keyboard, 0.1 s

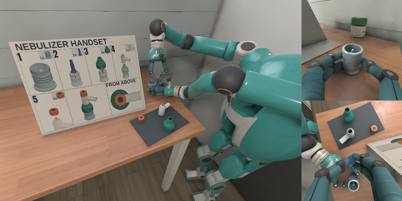R 62 371 613, 10 93 -35, -97 2 -23, 3, tips 0 -11 145, 12 8 147, -12 9 147. L 49 493 708, -83 25 51, 52 0 85, 37, tips 0 28 145, 12 -27 146, -12 -26 146. Base. Camera 520, 4 65 76, 100 -7 0

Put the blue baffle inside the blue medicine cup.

R> a3 f4 w20 k1 q4 l1 x3 L> d3 s5 x15
